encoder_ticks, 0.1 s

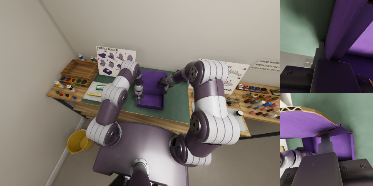R joints -7 20 39 90 67 18 -55, 516 -68 1039, 36 33 -87, 6 -94 -33, 0. L joints -11 62 13 87 8 40 6, 391 106 873, -37 -2 -93, 4 -100 0, 13. Torso joints 819. Base. Camera 7 12 1681, 52 10 -85, 19 -98 0
1965,2272,2489,3070,2813,2248,1421,0,1926,2752,2194,3034,2136,2505,2121,13,819,0,0,2048

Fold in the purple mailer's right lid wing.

1966,2280,2484,3059,2811,2251,1423,0,1929,2780,2188,3010,2138,2531,2120,4,818,0,0,2048
